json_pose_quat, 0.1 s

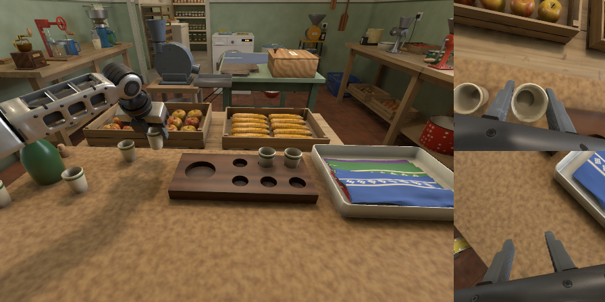R 376 -265 934, 12 40 -91, 95 -30 0, 46. L 614 367 861, 49 8 -87, 16 -99 0, 44. Base. Head 15 33. Camera 126 23 1167, 81 22 -54, 26 -97 0
{"right": {"position": [0.376, -0.265, 0.934], "rotation": [0.128, -0.787, -0.578, -0.173], "gripper": 0.046}, "left": {"position": [0.614, 0.367, 0.861], "rotation": [0.021, -0.963, -0.076, -0.256], "gripper": 0.044}, "base": [0.000, 0.000, 0.000], "head": [0.263, 0.575]}

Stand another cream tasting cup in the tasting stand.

{"left": {"position": [0.615, 0.335, 0.876], "rotation": [0.014, -0.965, -0.049, -0.256], "gripper": 0.040}}
